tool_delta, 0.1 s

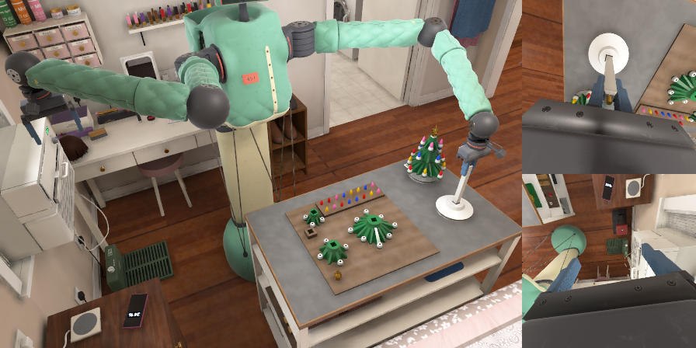R -663 582 932, 0 100 0, -88 0 -47, 110. L 695 971 1072, -1 100 -1, -92 -1 -38, 17. Base. Camera 1977, -6 65 76, 100 9 0

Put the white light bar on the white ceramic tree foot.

R500500500500500500500 L499499511500500500483 B500500500
